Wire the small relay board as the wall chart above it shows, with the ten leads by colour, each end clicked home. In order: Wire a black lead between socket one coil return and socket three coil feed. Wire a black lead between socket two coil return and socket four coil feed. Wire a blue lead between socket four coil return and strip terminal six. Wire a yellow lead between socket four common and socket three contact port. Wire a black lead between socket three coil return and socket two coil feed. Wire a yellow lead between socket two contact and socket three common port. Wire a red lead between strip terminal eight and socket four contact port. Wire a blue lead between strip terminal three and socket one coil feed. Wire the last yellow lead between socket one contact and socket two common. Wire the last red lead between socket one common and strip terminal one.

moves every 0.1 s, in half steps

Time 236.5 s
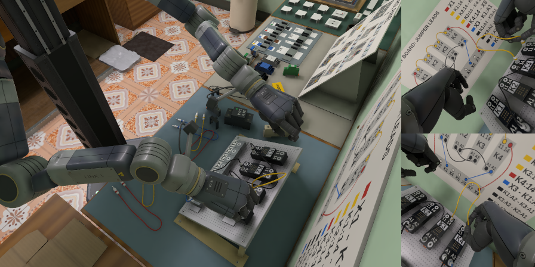C554 R519647308536593500587466464000t518538607i519551608m506544568r490541560l479540555e401627318 L551638345552578466465556575010t518471606i518436608m506456574r490460566l479461560e499628458

hold
hold
hold
R497500501
R499500502
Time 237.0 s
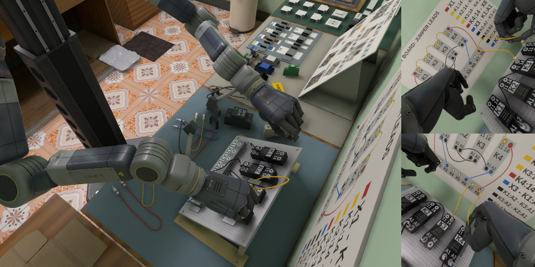C554 R519647308536593500587466464000t518538607i519551608m506544568r490541560l479540555e401627318 L551638345552578466465556575010t518471606i518436608m506456574r490460566l479461560e499628458

R499500502
R501502503
R502506501
R500508500
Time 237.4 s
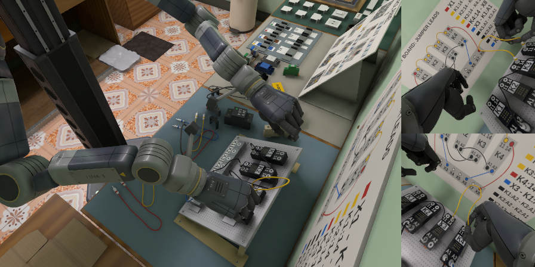C554 R520647308536593500587466464000t518538607i519551608m506544568r490541560l479540555e401627318 L551638345552578466465556575010t518471606i518436608m506456574r490460566l479461560e499628458

R500508500
R501510498
Rr499500501 L500500500
Rl500500501
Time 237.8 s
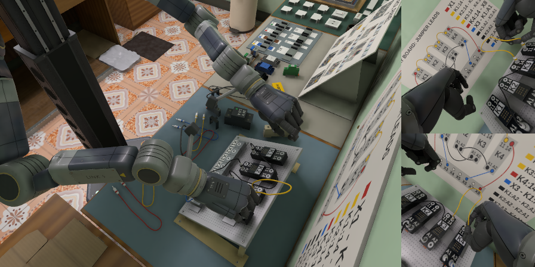C554 R520648308537593500587466464000t518538606i519551608m506544568r490541560l479540555e402628318 L551638345553578466465556575010t518471606i518436608m506456574r490460566l479461560e499628458

Rm500500501
hold
R498510499
R501516498m500500501r500500501
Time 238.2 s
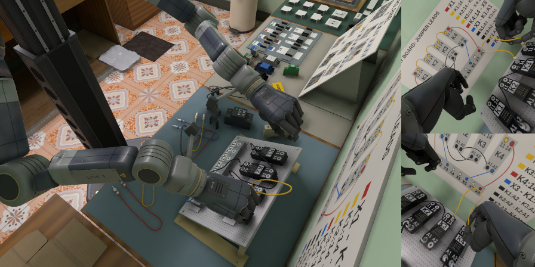C554 R520648308537593500587466464000t518538606i519551608m506543568r490541561l479540555e402628318 L551638345553578466465556575010t518471606i518436608m506456574r490460566l479461560e499628458

R501520496
R501524496m500500501l500500501e503498497
R501526496i501494497
R502530494t500506498
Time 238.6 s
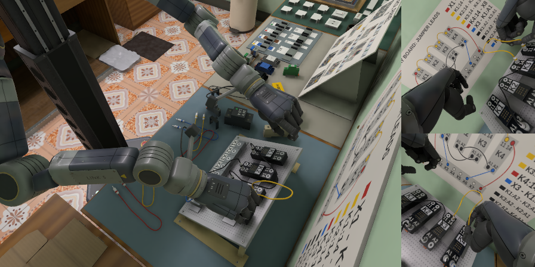C554 R520649308537593499586465464000t518538606i519550607m506543569r490541562l478540556e402627318 L550638346553578466465556575010t518471606i518436608m506456574r490460566l479461560e499628458

R503534492
R503536492t501508497i501493497m500501500r500500499l501500499
R503540491
R505542491
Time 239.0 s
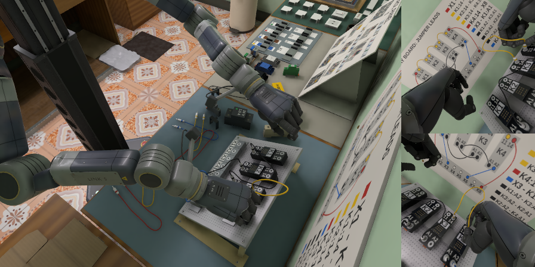C554 R521651307538593500586465464000t516534607i521546601m506544569r490541561l479540556e402628318 L550638346553578466465556575010t518471606i518436608m506456574r490460566l479461560e499628458

R505542491t502512495i500496502m500500499r500500499l500500499
R505544491t502511496i499498504
R506548489t502509497i499500505
R505552491
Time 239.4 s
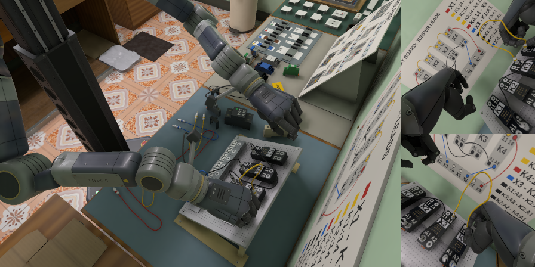C554 R521652306538592500586464464000t515534608i522544595m506544568r490541561l478540555e402628318 L550638346553578466466556575010t518471606i518436608m506456574r490460566l479461560e499628458

R505550493i498502509m500500502r500500501l501500501
hold
hold
R504544501
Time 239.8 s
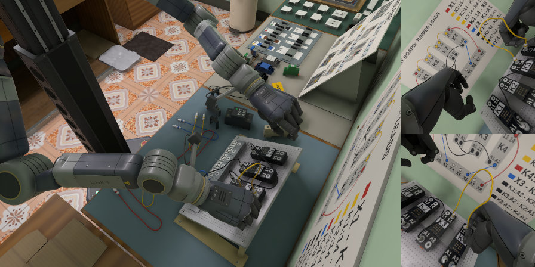C554 R522653306538593500586465464000t515534608i522542593m506544570r490541561l479540556e403627318 L550638346553578466465556575010t518471606i518436608m506456574r490460566l479461560e499628458

R501544503
R497544501
R496540501
R495532502
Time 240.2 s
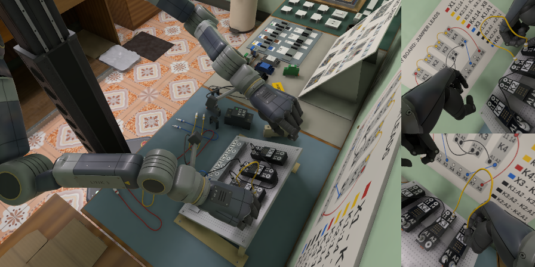C554 R521653306537593500587465464000t514534608i522542593m506544570r490541562l479540556e403628318 L550638346553578466465556575010t518471606i518436608m506456574r490460566l479461560e499628458

R496524505
R498518506
R498512506
R496504505
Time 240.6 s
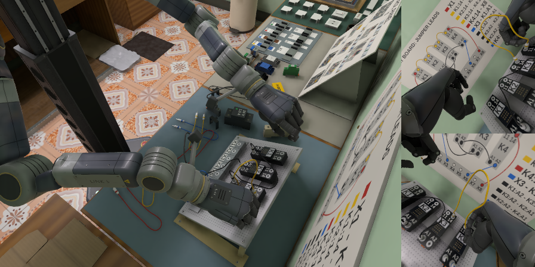C554 R521652307536593500587467464000t514534608i522542597m506544570r490541562l479540556e402628318 L551638345553578466465556575010t518471606i518436608m506456574r490460566l479461560e499628458

R499502504
R501502503
Rt503507496i498507507r500499501l500500501
Rt503507496m500500501r500499502
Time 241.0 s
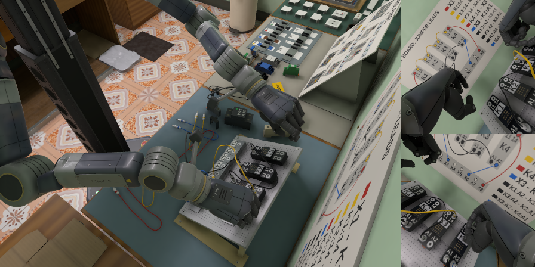C554 R521653307536593500587467464000t515536609i521543600m506544570r490541562l479540556e402628319 L551638345552578466465556575010t518471606i518436608m506456574r490460566l479461560e499628458

Rm500500502l500500502
Rt503506497i498507507m500500502r500500502
Rm500500502
Rt503505497i498507507m500500502r500500502l500499501
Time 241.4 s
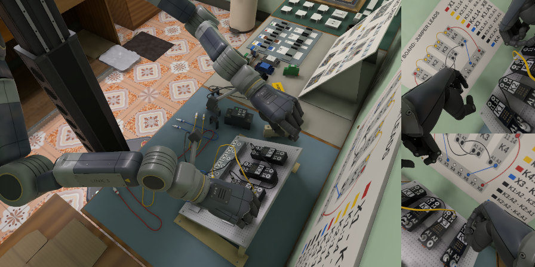C554 R521652307536593500587466464000t514537610i521544601m506544572r490540564l478540558e402628319 L551638345552578466465556575010t518471606i518436608m506456574r490460566l479461560e499628458

R497500501l500499501
hold
Rm500500501r500500501l501500501
hold
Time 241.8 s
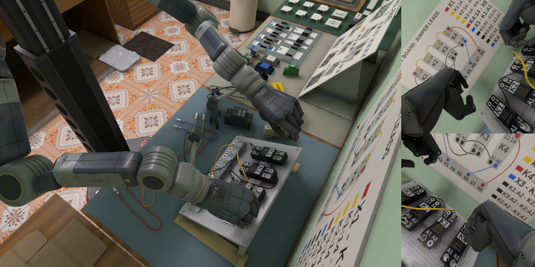C554 R521652307536593500587466464000t514536610i521545601m507544574r490540566l479539559e402628319 L551638345553578466465556575010t518471606i518436608m506456574r490460566l479461560e499628458

hold
hold
hold
hold
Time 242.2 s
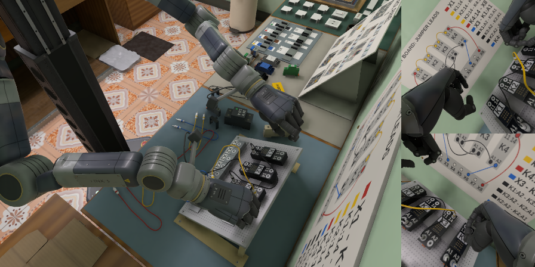C554 R521652307536593500587466464000t514536610i521545601m507543574r490540566l479539559e402628319 L551638345552578466465556575010t518471606i518436608m506456574r490460566l479461560e499628458

hold
hold
hold
hold
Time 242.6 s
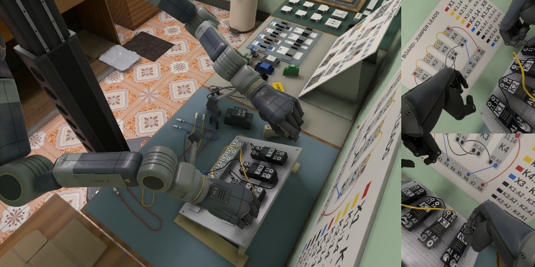C554 R521652307536593500587466464000t514536610i521545601m507543574r490540566l479539559e402628319 L551638345552578466465556575010t518471606i518436608m506456574r490460566l479461560e499628458

hold
hold
hold
hold
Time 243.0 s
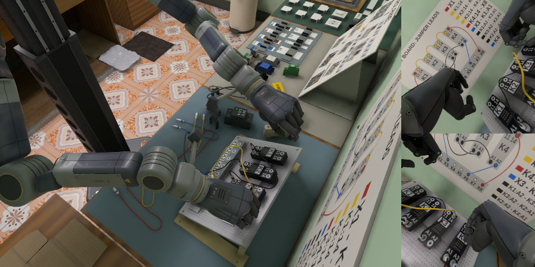C554 R521652307536593500587466464000t514536610i521545601m507543574r490540566l479539559e402628319 L551638345552578466465556575010t518471606i518436608m506456574r490460566l479461560e499628458

hold
hold
hold
hold
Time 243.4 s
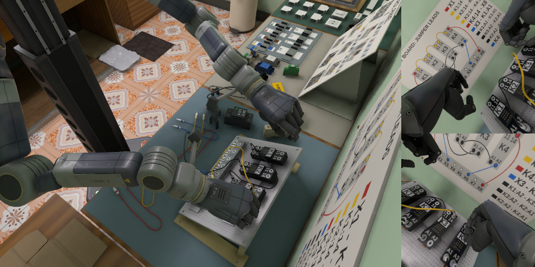C554 R521652307536593500587466464000t514536610i521545601m507543574r490540566l479539559e402628319 L551638345552578466465556575010t518471606i518436608m506456574r490460566l479461560e499628458

hold
hold
hold
hold
hold
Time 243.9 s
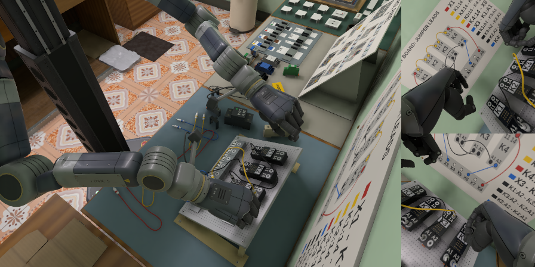C554 R521653307536593500587466464000t514536610i521545601m507543574r490540566l479539559e402628319 L551638345552578466465556575010t518471606i518436608m506456574r490460566l479461560e499628458

hold
hold
hold
hold
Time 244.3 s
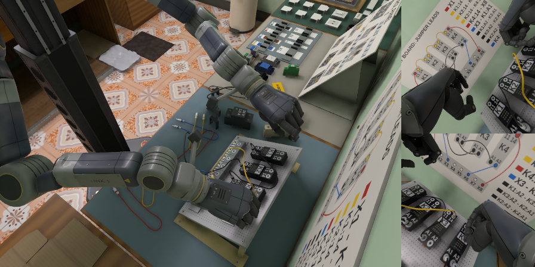C554 R521653307536593500587466464000t514536610i521545601m507543574r490540566l479539559e402628319 L551638345552578466465556575010t518471606i518436608m506456574r490460566l479461560e499628458

hold
hold
hold
hold
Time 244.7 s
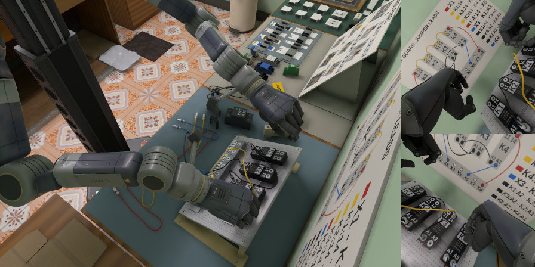C554 R521653307536593500587466464000t514536610i521545601m507543574r490540566l479539559e402628319 L551638345552578466465556575010t518471606i518436608m506456574r490460566l479461560e499628458

hold
hold
hold
hold
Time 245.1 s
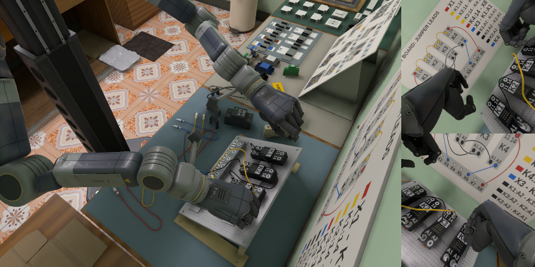C554 R521653307536593500587466464000t514536610i521545601m507543574r490540566l479539559e402628319 L551638345552578466465556575010t518471606i518436608m506456574r490460566l479461560e499628458

hold
hold
hold
hold
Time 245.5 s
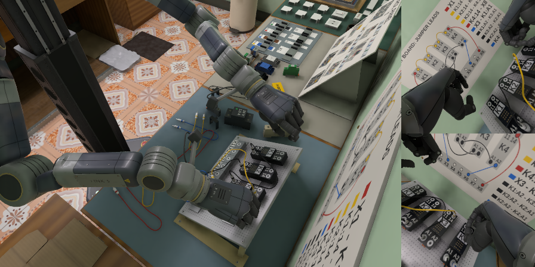C554 R521653307536593500587466464000t514536610i521545601m507543574r490540566l479539559e402628319 L551638345552578466465556575010t518471606i518436608m506456574r490460566l479461560e499628458

hold
hold
hold
hold
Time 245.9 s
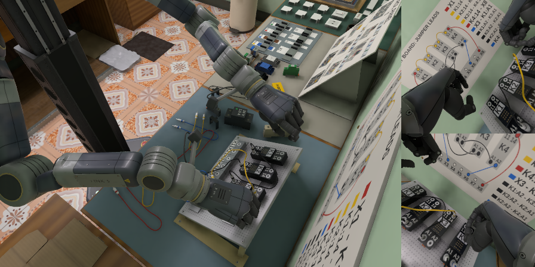C554 R521653307536593500587466464000t514536610i521545601m507543574r490540566l479539559e402628319 L551638345552578466465556575010t518471606i518436608m506456574r490460566l479461560e499628458

hold
hold
hold
hold
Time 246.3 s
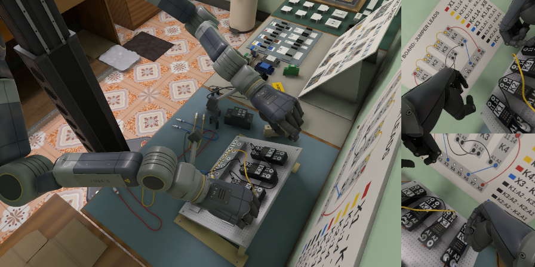C554 R521653307536593500587466464000t514536610i521545601m507543574r490540566l479539559e402628319 L551638345552578466465556575010t518471606i518436608m506456574r490460566l479461560e499628458

hold
hold
hold
hold
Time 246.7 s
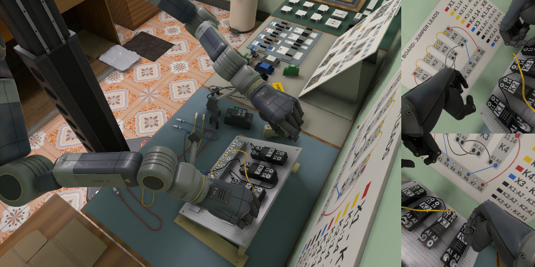C554 R521653307536593500587466464000t514536610i521545601m507543574r490540566l479539559e402628319 L551638345552578466465556575010t518471606i518436608m506456574r490460566l479461560e499628458

hold
hold
hold
hold
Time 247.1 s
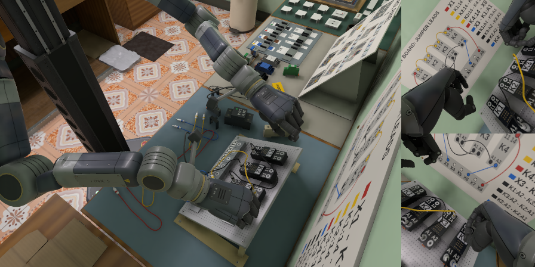C554 R521653307536593500587466464000t514536610i521545601m507543574r490540566l479539559e402628319 L551638345552578466465556575010t518471606i518436608m506456574r490460566l479461560e499628458

hold
hold
hold
hold
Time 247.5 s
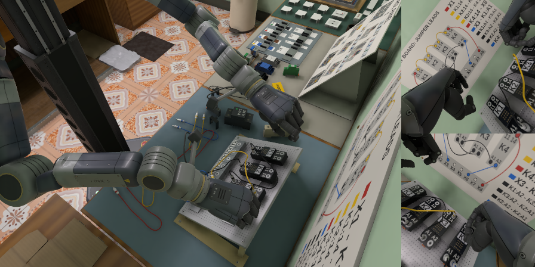C554 R521653307536593500587466464000t514536610i521545601m507543574r490540566l479539559e402628319 L551638345552578466465556575010t518471606i518436608m506456574r490460566l479461560e499628458

hold
hold
hold
hold
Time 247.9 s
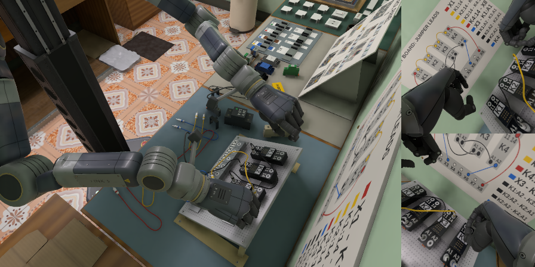C554 R521653307536593500587466464000t514536610i521545601m507543574r490540566l479539559e402628319 L551638345552578466465556575010t518471606i518436608m506456574r490460566l479461560e499628458

hold
hold
hold
hold
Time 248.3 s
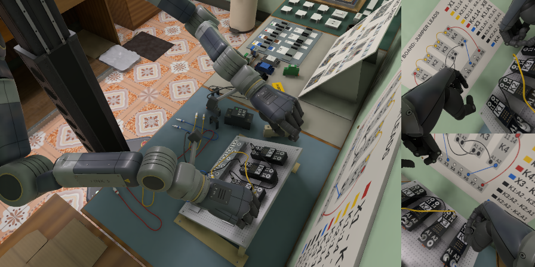C554 R521653307536593500587466464000t514536610i521545601m507543574r490540566l479539559e402628319 L551638345552578466465556575010t518471606i518436608m506456574r490460566l479461560e499628458

hold
hold
hold
hold
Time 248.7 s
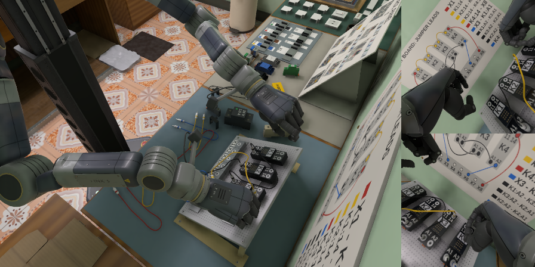C554 R521653307536593500587466464000t514536610i521545601m507543574r490540566l479539559e402628319 L551638345552578466465556575010t518471606i518436608m506456574r490460566l479461560e499628458

hold
hold
hold
hold
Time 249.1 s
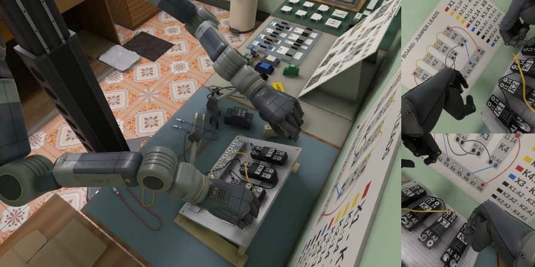C554 R521653307536593500587466464000t514536610i521545601m507543574r490540566l479539559e402628319 L551638345552578466465556575010t518471606i518436608m506456574r490460566l479461560e499628458

hold
hold
hold
hold
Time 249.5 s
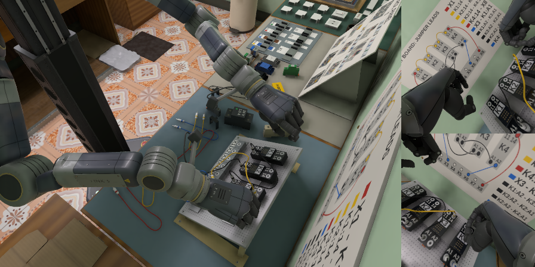C554 R521653307536593500587466464000t514536610i521545601m507543574r490540566l479539559e402628319 L551638345552578466465556575010t518471606i518436608m506456574r490460566l479461560e499628458

hold
hold
hold
hold
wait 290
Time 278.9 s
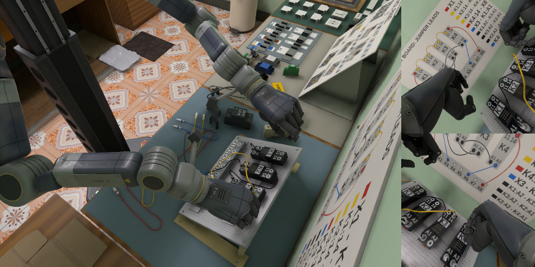C554 R521653307536593500587466464000t514536610i521545601m507543574r490540566l479539559e402628319 L551638345552578466465556575010t518471606i518436608m506456574r490460566l479461560e499628458

R494488504t503504497 L478492509500504500500t500499500i500501500
R487474506t503501497i498511507 L455488518502506501500t500496499i500504498m500500499r500500499l500500499
R478460503505500504500t503496497i497516507 L434486525504510499500t500498500i500501500m500500501r500499500l501500500
R467450497510498508500t503493497i497519506e491474473 L420490528504512499500t500496498i501505498m500500499r500500499l500500499e488508534
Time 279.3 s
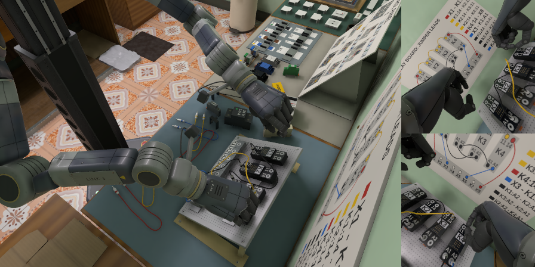C554 R518648307535594501587468463000t516536608i519553606m507544574r490540566l479539559e401628318 L543636348551578465469555577006t518468606i518438607m506456573r490460565l479461559e497630462

R451442489514496509500e481468465 L414508526504514501500t500500501i500499500m500500501r500500501l501500500
R434440482517496512500 L415528523506514502500
R420456473521496514500 L417542519506514502500
R412476468521496514500 L422550514506514502500t500501500
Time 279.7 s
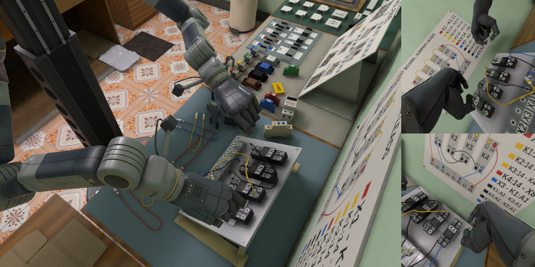C554 R505637304527595513590480462009t517530607i518564608m507544574r490540566l479539559e394622311 L524642353547580462477552582007t518468607i518437607m506456574r490460566l479461559e490635470

R407488464519496511500 L439558510506514500500
R407492464519496511500 L453560506504512499500
R412494466519496513500e454492492 L469552504504510501500
R424494470515498512500e461488490 L480538501
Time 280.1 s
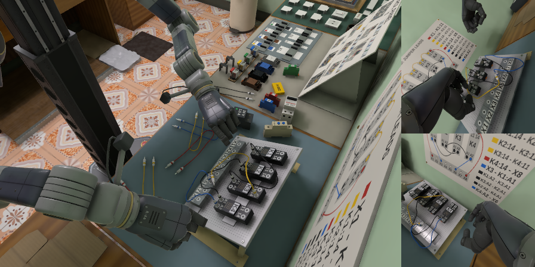C554 R485635297518594527593493463010t517529607i518564608m507544574r490540566l479539559e383622310 L513654354543581461484550585007t518469606i518437607m506456574r490460566l479461559e482639473

R442496477512498509500 L491520501
R461498486509498505500 L497506501500502500500
R481498495
R494498500
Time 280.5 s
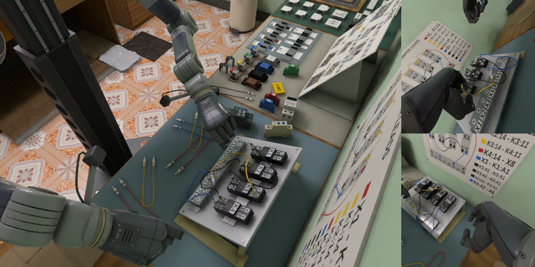C554 R476634293514593533593499463010t517529607i518564608m507544574r490540566l479539559e379621309 L512656354542582461485549586007t518469606i518437607m506456574r490460566l479461559e482639474

hold
hold
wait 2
R501498504
hold
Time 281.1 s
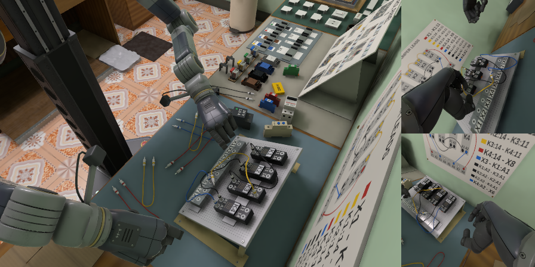C554 R476634293514593533593499463010t517529607i518564608m507544574r490540566l479539559e379621309 L512656354542582461485549586007t518469606i518437607m506456574r490460566l479461559e482639474

hold
hold
L506516494
L514532486
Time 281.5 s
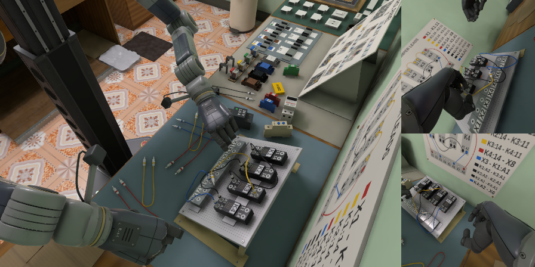C554 R476634293514593533593499463010t517529607i518564608m507544574r490540566l479539559e379621309 L514659353542582461485549586007t518469606i518437607m506456574r490460566l479461559e482639473

L514532484
L513524488
L509516493
L506512496
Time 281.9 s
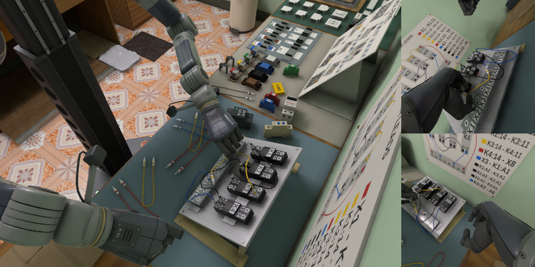C554 R476634293514593533593499463010t517529607i518564608m507544574r490540566l479539559e379621309 L516664350542582461485549586007t518469606i518437607m506456574r490460566l479461559e481640470

L503512497
L505510498
L504506499
hold
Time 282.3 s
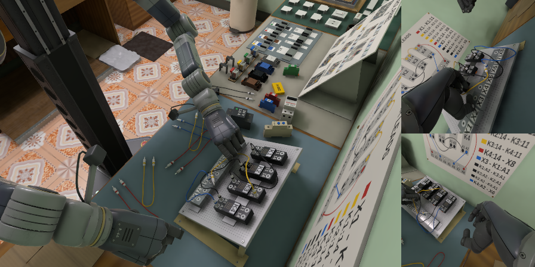C554 R476634293514593533593499463010t517529607i518564608m507544574r490540566l479539559e379621309 L517666349542582461485549586007t518469606i518437607m506456574r490460566l479461559e481641469

hold
Lt500496500i500504501
Lt500495500
Li500505500
